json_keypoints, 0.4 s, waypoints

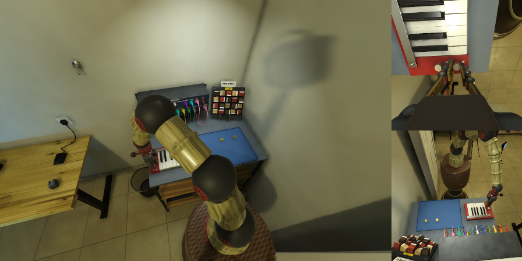R 573 134 62, 0 -1 -100, -95 32 0, 18. Base. Camera 43 151 960, 54 -36 -76, -55 -84 0
{"arm": {"points": [573.8, 135.3, 181.5, 591.0, 128.3, 61.5, 555.4, 140.4, 61.6]}, "base": [0.0, 0.0, 0.000]}

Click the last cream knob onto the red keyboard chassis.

{"arm": {"points": [573.3, 134.0, 181.5, 598.2, 125.7, 61.5, 548.6, 143.0, 61.6]}, "base": [-0.3, -0.7, 0.000]}
